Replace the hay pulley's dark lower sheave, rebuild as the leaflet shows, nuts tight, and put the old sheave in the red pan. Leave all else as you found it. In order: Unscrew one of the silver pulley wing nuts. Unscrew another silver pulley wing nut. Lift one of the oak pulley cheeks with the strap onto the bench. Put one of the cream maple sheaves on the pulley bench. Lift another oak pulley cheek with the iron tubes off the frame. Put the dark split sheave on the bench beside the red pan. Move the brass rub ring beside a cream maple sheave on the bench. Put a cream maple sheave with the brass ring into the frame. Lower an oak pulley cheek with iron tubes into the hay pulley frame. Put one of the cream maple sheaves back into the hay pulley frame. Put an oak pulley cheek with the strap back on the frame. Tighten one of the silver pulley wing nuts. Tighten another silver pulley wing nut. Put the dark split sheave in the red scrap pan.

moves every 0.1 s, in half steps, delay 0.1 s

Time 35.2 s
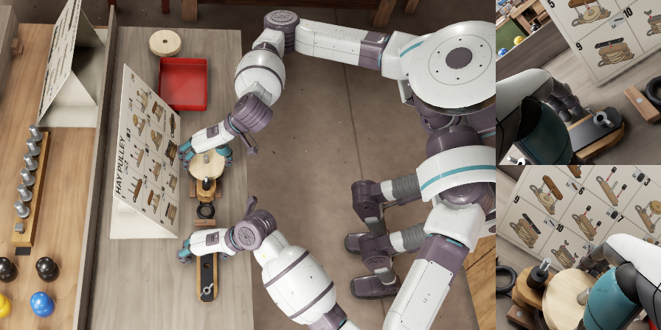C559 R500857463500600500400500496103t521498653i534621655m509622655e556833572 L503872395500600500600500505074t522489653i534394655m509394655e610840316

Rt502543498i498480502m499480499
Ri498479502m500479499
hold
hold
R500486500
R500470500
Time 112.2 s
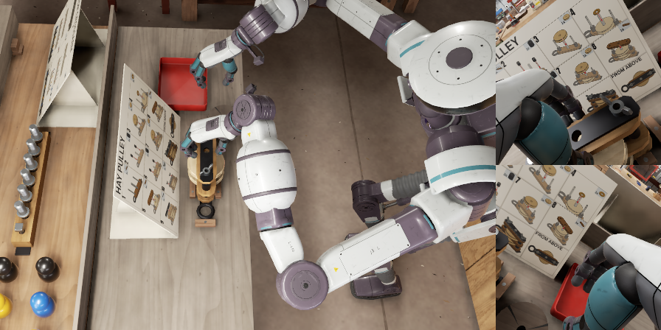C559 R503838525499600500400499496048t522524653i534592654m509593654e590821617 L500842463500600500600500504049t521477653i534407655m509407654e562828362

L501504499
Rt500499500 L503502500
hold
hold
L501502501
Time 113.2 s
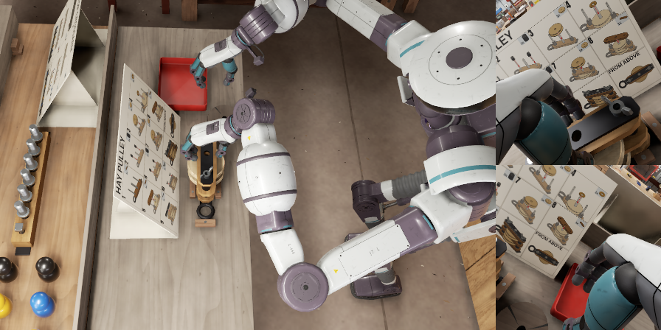C559 R503838525499600500400499496052t521522653i533594654m509594654e590821617 L500847463500600500600500504049t521477653i534407655m509407654e563831361

hold
L500500500
hold
hold
R497498483494494500500 L501506499e501498496
R492496462490488502500 L501516499t502470493i499516497m500515496e504502493
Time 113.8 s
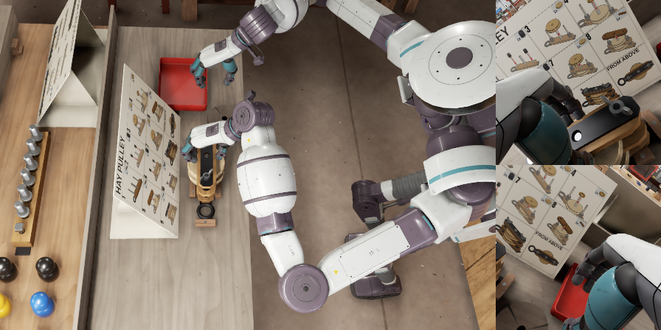C559 R503838524499600499400499496052t521522653i533594654m509594654e590821617 L500848463500600500600500504049t521477653i534407655m509407654e563832361

R487496441484482502500 L500514500t501490499i500505500m500505499
R484494424480474503500 L500508500t500501500i500499500m499500500
R481494418476472505500 Lm500499500
R480494417476472505500 Li500499500
R480494417476472505500 Lt500500499m500499500
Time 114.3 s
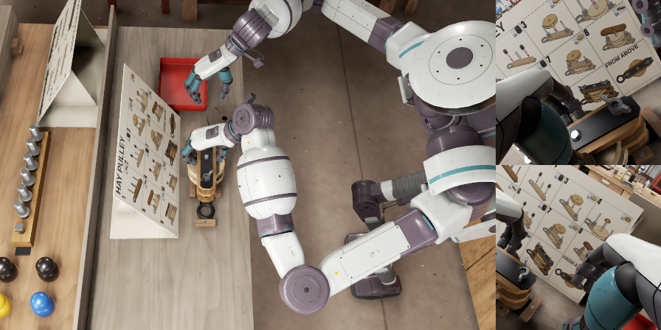C559 R499836505499598483403495475052t521522653i533594654m509594654e583826610 L500851463500600500600500504054t521479653i534405655m509405655e564832360

R481494418476472505500 L501500499t500502500i500498500m500498500
R486496434479478505500 L503498489t500508500i500493500m500494500
R489496454483484503500 L502496474t500510500i499489499m500490499
R494496478 L502498452
R498500493 L501502438t500504500i500497500m500496500
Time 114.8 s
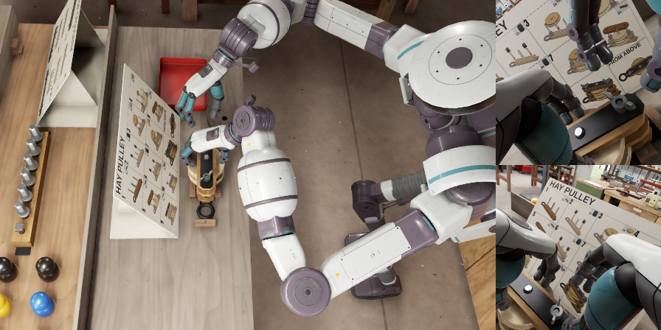C559 R495835487501594466411486458052t521522653i533594654m509594654e578832604 L501851459500600500600500504070t521487653i534396654m509397654e566833356

L501502441t500501500i500501500m500501500
L502500455m500501500e523494464
L501502479t500499500i500501500m500501500
L500500494
L500500500
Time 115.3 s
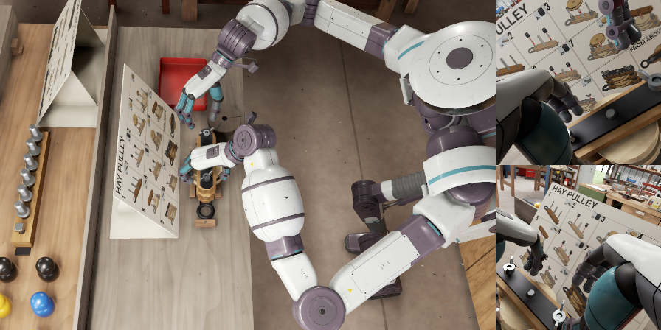C559 R495835487501594466411485458052t521522653i533594654m509594654e578832604 L501851447500600500600500504073t521489653i533395654m509396654e572832348

hold
Rt500501500i500499500m500499500 Lt500498500i500502500m500502500
R493510499t500503500 L500504500t500494500i500505500m500505500
R486522500t501507499i500498500m500497499 L500506500i500505500
R486530500t500500501i500499500m501500500 L500506500t500495500i500505500m500505500
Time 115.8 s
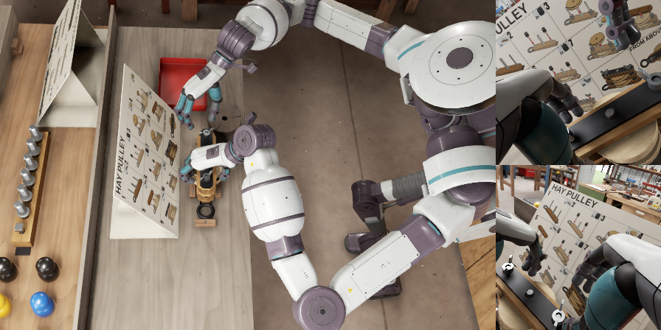C559 R494837487501594466411486458048t522525653i533593654m509593654e578833603 L501852447500600500600500504064t521484653i533400654m509400654e572833348

R492528500t500498500m500501500 Lt500496500i500505500m500505500
R499516499 Lt500496500i500505500m500505500
R506504497 Li500505500m500505500
R524500484 Lt500497500i500505500m500501500
R540502469 Lt500496500i500499500m500499500
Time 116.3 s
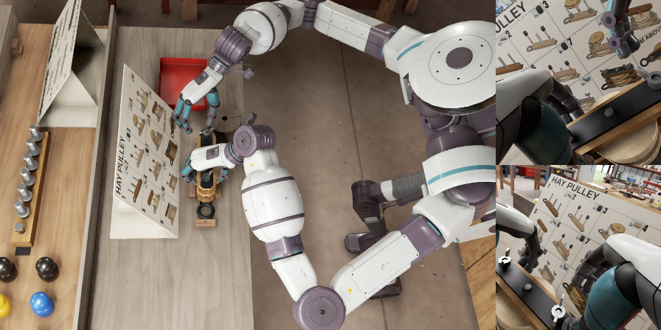C559 R495841485501594466411486458050t521523653i533593654m509593654e579835603 L501852447500600500600500504054t521480653i534405655m509405655e572833347

R529500453 Lt500495500i500503500m500503500
R504500440 Lt502480497i499510499m500511498
R475500445 Lt503467492i498519497m500518495
R452500463 Lt504463489i498521495m499520493
R442498494t502503500 Lt503461489i498522495m499521493
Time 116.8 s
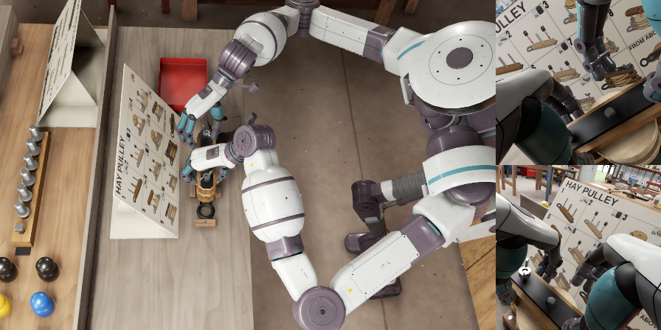C559 R493841473501594466411486458052t521520653i533593654m509593654e571836594 L501852447500600500600500504050t522476653i533406655m509406654e572833348

R445500523
R466500547t500504500
R490500560t498504500
R520502558t496502500 L500500500500498500500
R543504541t495500500
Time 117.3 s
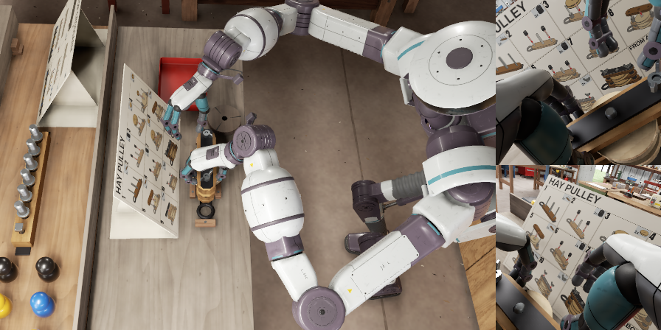C559 R487841484501594466410486458046t525527653i533593654m509593654e575835599 L501852447500600500600500505049t521477653i533407655m509407654e572833348

R557504513t495497500
R558502483t497495500
R540502458t499494500
R516502443
R485500444t502496501
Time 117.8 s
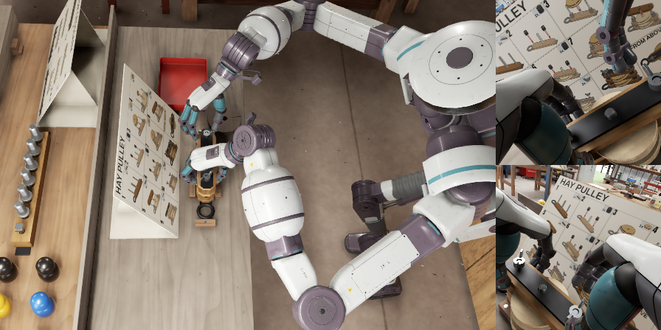C559 R498842478501594466411485458051t518522653i533593654m509593654e576837600 L501852447500600500600500505049t521477653i533407655m508407654e572833348

R461500454t504498501
R446500481t504501501
R442500511t504504500
R457498539t502506500
R479500557t500506499
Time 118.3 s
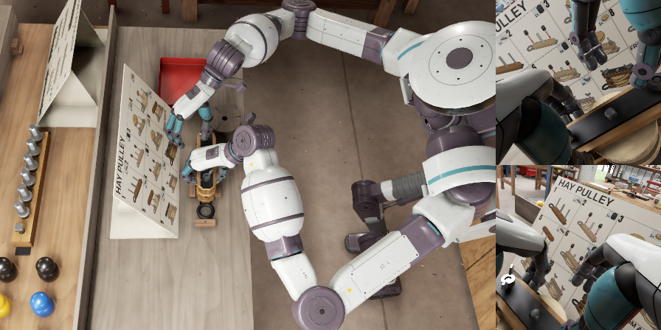C559 R486842476502594466411486458053t525520654i533593654m509593654e571836594 L501852447500600500600500505049t521477653i533407655m509407654e572833348

R509502561t497505499
R535504550t495502499
R554504524t494499500
R559502496t496496500
R549502466t498495501
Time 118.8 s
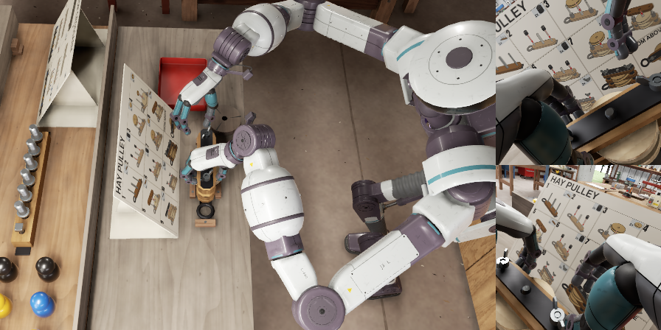C559 R495842485500594466410485458045t520527652i533593654m509593654e579836603 L501852447500600500600500505049t521477653i533407655m508407654e572833348

R526502447t500494501
R496502441
R469498448t503497500e459496456
R451498473
R442500500t504502500
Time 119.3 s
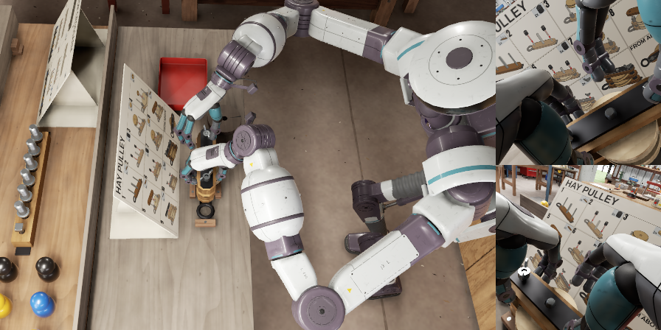C559 R492842473501594466411486457055t520518653i533593654m509593654e571836594 L501852447500600500600500505049t521476653i533407655m509407654e572833348

R450500529t502505500
R469500550t501506500
R499500559t498506499
R525502557t495504499
R549504536t494500500 Lt505461488m500520494
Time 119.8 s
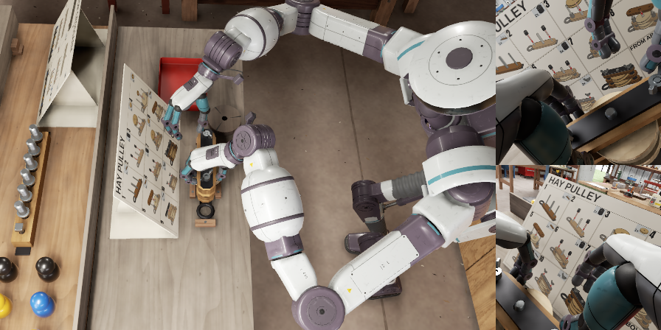C559 R488842484501594466410486458046t525527653i533593654m509593654e575835600 L501852447500600500600500505049t521477653i533407655m509407654e572833348

R561504508
R553502476t498495501
R534502453
R507502440t501495500
R485500444t502497500
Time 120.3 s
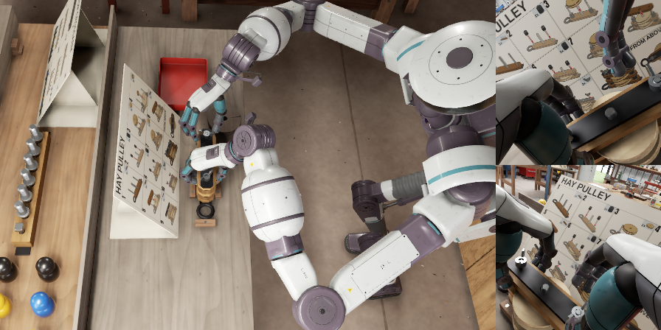C559 R498842478501594466411485458051t518522653i533593654m509593654e576837600 L501852447500600500600500505049t521476653i534407655m509407654e572833348

R485500464t503499500
R493500487t504501500
Rt503502500
Rt501503500
R496500499t500504500
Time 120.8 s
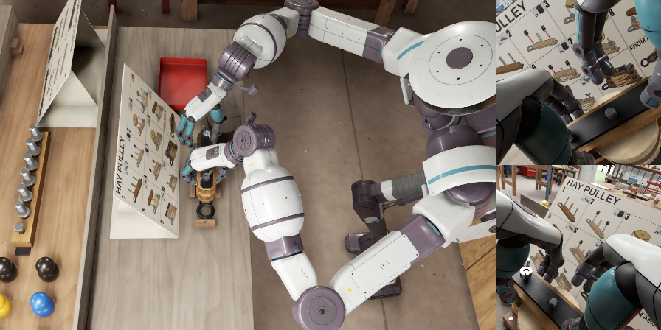C559 R496842473501594466411486458053t522520653i533593654m509593654e573837596 L501852447500600500600500505049t521476653i534407655m509407654e572833348

R472500498
R449498501t499504500
R445500523
R457500545t497504500
R486500558
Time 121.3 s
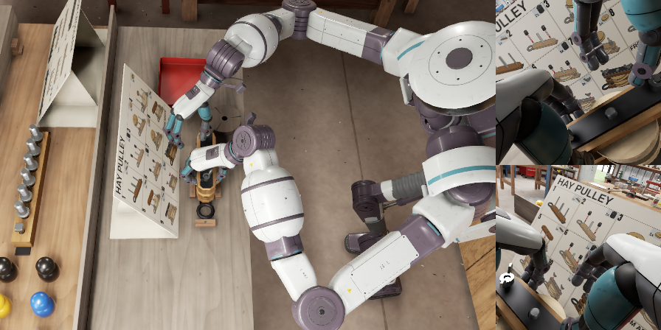C559 R486842477501594466411486458050t524523654i533593654m509593654e571836594 L501852447500600500600500505049t522476653i534407655m509407654e572833348

R516502559
R542504543t495500499
R556504520t496497499
R545502493t497495500
R529500475t499494500
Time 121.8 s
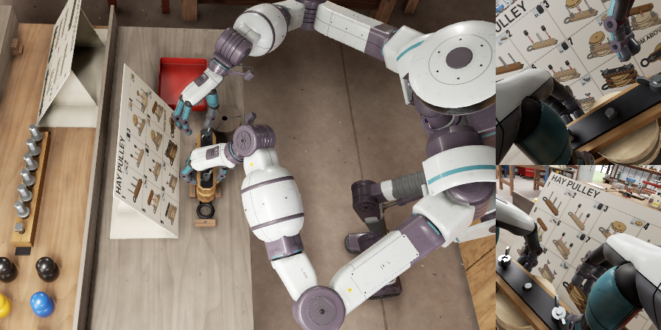C559 R495843486500594466410485458046t519527652i533593654m509593654e579836604 L501852447500600500600500505049t521476653i534407655m509407654e572833348

R516500468t501495501
R511502471t503495501
R505500472t505495501
R501500470t506497501
R499500477t507499501
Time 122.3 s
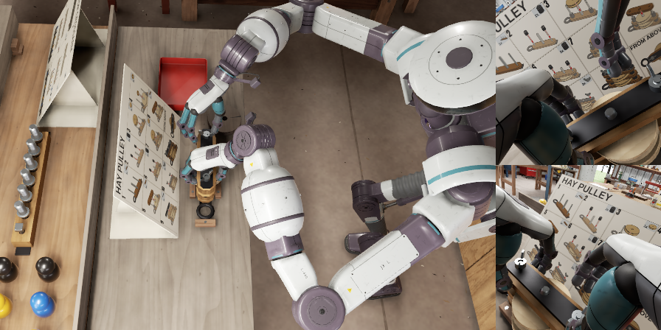C559 R497843478501594466411485457053t515519653i533593654m509593654e576837600 L501852447500600500600500505049t521476653i534407655m509407654e572833348

Rt509501501
Rt510504500
Rt511505500
Rt510507500
R497500492t509508500
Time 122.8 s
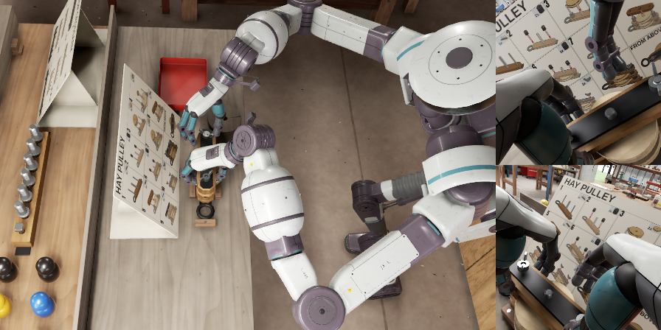C559 R497843477501594466411486457056t523517654i533593654m509593654e575837599 L501852447500600500600500505049t521476653i534407655m509407654e572833348

R493502487t505509499
R490502490t501508499
Rt498506499
Rt496503500
Rt495501500
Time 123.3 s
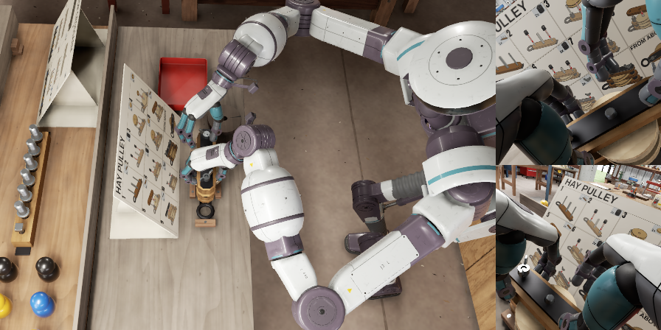C559 R496843475501594466411486458046t528526653i533593654m509593654e574837597 L501852447500600500600500505049t521476653i534407655m509407654e572833348

Rt494500500
R496502499t493499500
R489502495t492498500
R483502495t491498500
R482500496t493497500
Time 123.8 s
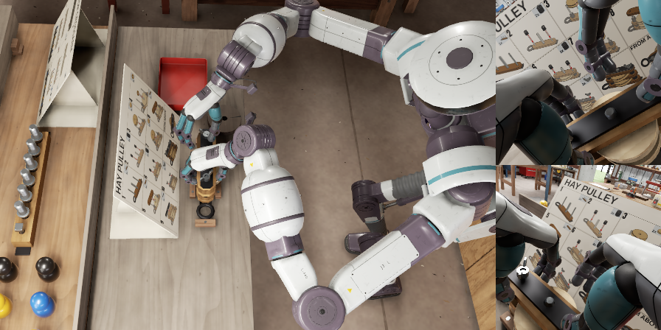C559 R494843474501594466410486458047t522526653i533593654m509593654e573837596 L501852447500600500600500505049t521476653i534407655m509407654e572833348

R487500496
Rt499497500
R500498500t502499500
Rt503499500
hold
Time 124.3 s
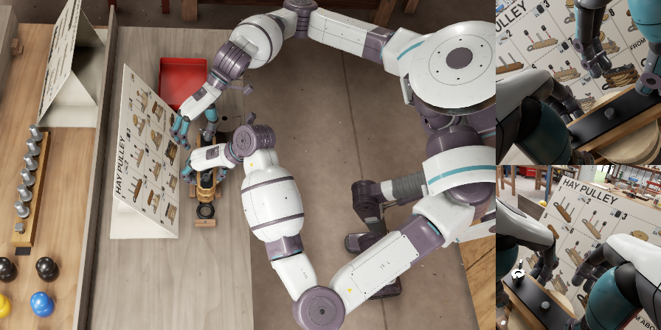C559 R492843474501594466411486458050t520523653i533593654m509593654e572837595 L501852447500600500600500505049t521476653i534407655m509407654e572833348

hold
R492500500
R484500502
R482500505
R485500507
hold
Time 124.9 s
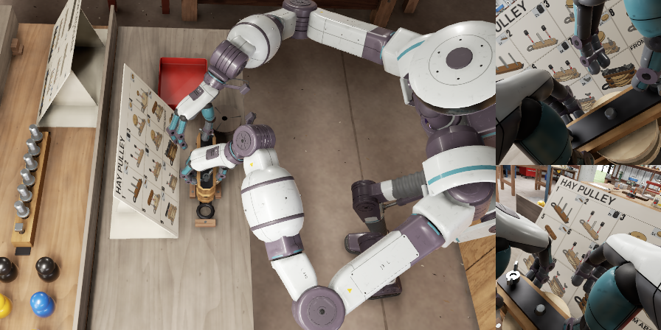C559 R489843474501594466411486458050t521523653i533593654m509593654e571837594 L501852447500600500600500505049t521476653i534407655m509407654e572833348

hold
R499500501
hold
R500500500
hold
R497500503
R492500509
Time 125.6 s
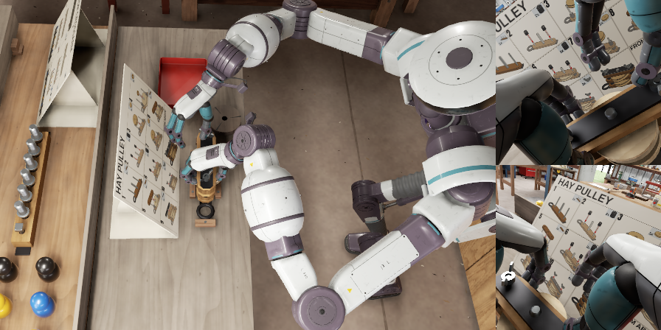C559 R488843475501594466411486458050t521523653i533593654m509593654e571837594 L501852447500600500600500505049t521476653i534407655m509407654e572833348

R489500514
R490500516
R495500511
R497500506
hold
